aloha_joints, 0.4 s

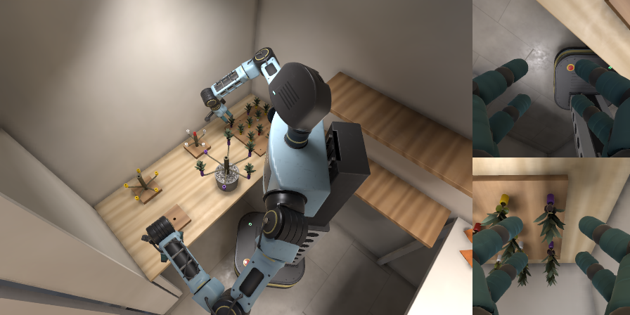R joints 68 78 -100 99 68 -83 66, 340 -491 147, -26 -33 -91, 78 -62 0, 47, tips 19 -32 131, 19 31 131, -19 31 131, -19 -31 131. L joints 31 49 -41 110 57 -99 132, 430 244 194, 0 0 -100, 0 -100 0, 39, tips 19 27 131, 19 -28 131, -19 -28 131, -19 28 131. Torso joints 770. Base. Camera 180 474 1201, 5 -55 -83, -99 -11 1
[0.537, 0.851, -0.713, 1.918, 0.986, -1.730, 2.306, 0.35, 0.019, 0.027, 0.131, 0.019, -0.028, 0.131, -0.019, -0.028, 0.131, -0.019, 0.028, 0.131, 1.188, 1.364, -1.739, 1.728, 1.189, -1.443, 1.156, 0.42, 0.019, -0.032, 0.131, 0.019, 0.031, 0.131, -0.019, 0.031, 0.131, -0.019, -0.031, 0.131, 0.770, 0.000, 0.000, 0.000]

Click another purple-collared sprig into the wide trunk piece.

[0.537, 0.851, -0.713, 1.918, 0.986, -1.731, 2.306, 0.35, 0.019, 0.028, 0.131, 0.019, -0.028, 0.132, -0.019, -0.028, 0.132, -0.019, 0.028, 0.131, 1.142, 1.400, -1.763, 1.702, 1.170, -1.360, 1.125, 0.42, 0.019, -0.032, 0.131, 0.019, 0.031, 0.131, -0.019, 0.031, 0.131, -0.019, -0.031, 0.131, 0.770, 0.000, 0.000, 0.000]
